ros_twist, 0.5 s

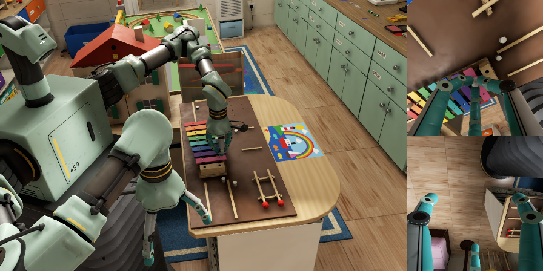R 426 -148 299, 0 0 -100, 0 100 0, 142, tips 0 -82 147, 71 41 147, -71 41 147. L 363 359 93, 1 0 -100, 45 -90 0, 8, tips 0 12 146, 10 -6 146, -10 -6 146. Base. Camera 701 -541 863, -33 74 -59, 93 35 -7

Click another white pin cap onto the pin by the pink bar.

right_twist: {linear: {x: 0.001, y: 0.000, z: 0.000}, angular: {x: 0.00, y: 0.00, z: 0.00}}
right_gripper: {position: 0.142}
right_thumb: {thumb_x: 0.000, thumb_y: 0.000, thumb_z: 0.000}
right_index: {index_x: 0.000, index_y: 0.000, index_z: 0.000}
right_middle: {middle_x: 0.000, middle_y: 0.000, middle_z: 0.000}
left_twist: {linear: {x: -0.005, y: 0.003, z: -0.010}, angular: {x: 0.00, y: 0.00, z: 0.00}}
left_gripper: {position: 0.000}
left_thumb: {thumb_x: 0.000, thumb_y: 0.000, thumb_z: 0.000}
left_index: {index_x: 0.000, index_y: 0.000, index_z: 0.000}
left_middle: {middle_x: 0.000, middle_y: 0.000, middle_z: 0.000}
cmd_vel: {linear: {x: 0.000, y: 0.000}, angular: {z: 0.000}}
